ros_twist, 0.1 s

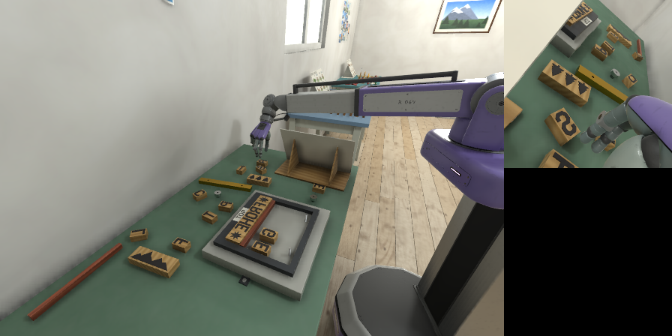R 712 -273 69, 1 0 -100, 38 92 0, 55, tips 15 13 122, 24 83 123, 6 83 123, -9 31 78, -18 32 70. Base. Camera 608 738 536, 13 -87 -48, -99 -15 -1

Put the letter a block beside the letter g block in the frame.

twist: {linear: {x: 0.017, y: 0.027, z: -0.089}, angular: {x: 0.00, y: 0.00, z: 0.00}}
gripper: {position: 0.052}
thumb: {thumb_x: -0.001, thumb_y: 0.025, thumb_z: -0.001}
index: {index_x: 0.000, index_y: -0.022, index_z: 0.000}
middle: {middle_x: -0.005, middle_y: -0.036, middle_z: 0.004}
ring: {ring_x: 0.000, ring_y: 0.000, ring_z: 0.000}
little: {little_x: 0.000, little_y: 0.000, little_z: 0.000}
cmd_vel: {linear: {x: 0.000, y: 0.000}, angular: {z: 0.00}}
